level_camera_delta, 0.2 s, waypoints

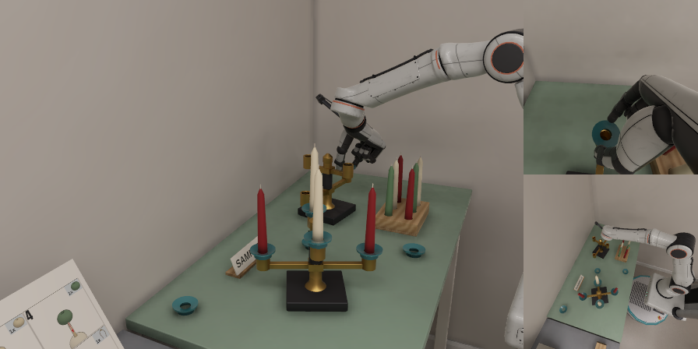R 258 498 1427, -24 93 29, 80 1 60, 31, tips 22 31 176, 22 102 178, 9 64 89, -15 61 79, -31 59 72. Base. Camera 627, -1 34 94, 100 3 0

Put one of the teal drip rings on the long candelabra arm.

R499503500502500500498t500501500i500500500m500500500r500500500l501500500 B500500500
